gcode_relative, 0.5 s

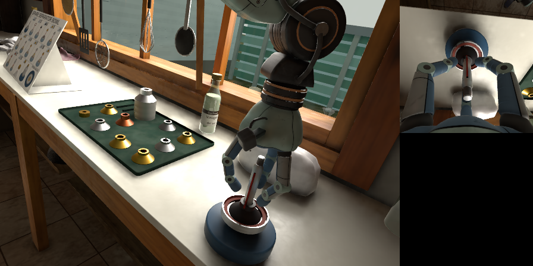R 555 -155 109, -2 -1 -100, -9 100 -1, 38, tips 0 -28 147, 23 14 147, -24 13 147. Base. Camera 326 -442 351, 34 84 -41, 94 -30 16

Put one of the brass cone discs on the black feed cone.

G91 G1 X-8.7 Y17.3 Z94.8 A-0.1 B-3.0 C-9.3 S38.5
